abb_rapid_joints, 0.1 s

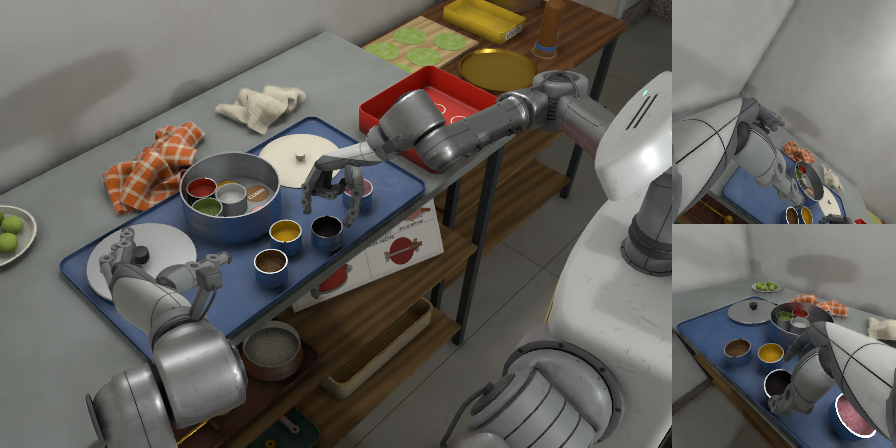R joints 50 58 -51 133 48 -62 84, 572 -81 75, -8 49 -87, 99 17 0, 40, tips 12 12 134, 16 89 135, 7 47 80, -11 43 71. L joints 24 53 29 121 -103 76 -99, 536 294 326, 39 -87 -30, -91 -41 1, 104, tips 9 10 133, 25 -112 135, 6 -113 135, -11 -113 131. Torso joints 579. Base. Camera 27 688 966, 41 -59 -70, -82 -57 1
T_ROB_R: MoveAbsJ [49.8,58.1,-51.4,132.7,48.2,-61.9,84.3], vmax, fine, tool0;
T_ROB_R: g_MoveTo 39.6;
T_ROB_R: Set_thumb [12.3,12.4,133.8];
T_ROB_R: Set_index [16.0,89.0,135.4];
T_ROB_R: Set_middle [6.8,47.3,80.1];
T_ROB_R: Set_ring [-10.7,43.4,70.9];
T_ROB_L: MoveAbsJ [24.2,52.8,29.4,121.1,-103.2,76.1,-99.2], vmax, fine, tool0;
T_ROB_L: g_MoveTo 103.7;
T_ROB_L: Set_thumb [8.8,9.9,133.1];
T_ROB_L: Set_index [24.9,-112.5,134.8];
T_ROB_L: Set_middle [6.5,-112.5,135.3];
T_ROB_L: Set_ring [-11.4,-113.2,131.3];
Set_torso [578.8];
Set_base [0.0,0.0,0.0];

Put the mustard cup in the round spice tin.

T_ROB_R: MoveAbsJ [49.8,58.0,-51.5,132.5,48.4,-61.6,83.9], vmax, fine, tool0;
T_ROB_R: Set_thumb [12.2,12.5,133.8];
T_ROB_R: Set_index [16.0,88.6,135.4];
T_ROB_R: Set_middle [6.8,47.4,80.0];
T_ROB_R: Set_ring [-10.7,43.9,70.5];
